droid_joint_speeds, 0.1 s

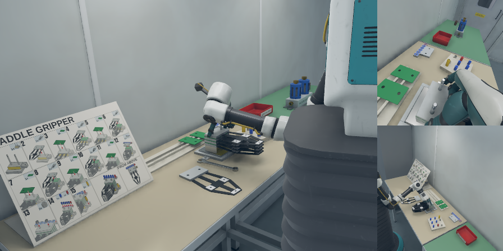R joints 11 6 92 -36 -94 110, 450 -392 945, 37 -12 -92, -31 -95 -1, 63, tips 15 -6 125, 15 99 126, 7 45 63, -10 43 56, -22 41 51. Torso joints 463. Base. Camera 64 768 1394, 38 -87 -33, -92 -38 -7

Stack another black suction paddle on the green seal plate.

[0.12, 0.09, 0.36, 0.09, -0.28, -0.42, 0.27, 0.000, 0.000, 0.000, 0.000, 0.000, 0.000, 0.000, -0.007, 0.023, 0.000, -0.006, 0.022, 0.000, -0.005, 0.020, 0.000, 0.000, 0.000, 0.00]
